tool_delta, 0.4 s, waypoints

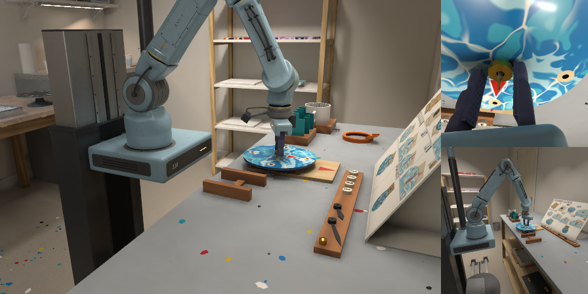R 159 314 974, 1 100 0, -1 0 100, 33. Base. Camera 364, 0 30 95, 100 1 0

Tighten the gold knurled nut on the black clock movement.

R513494500499500396499 B500500500
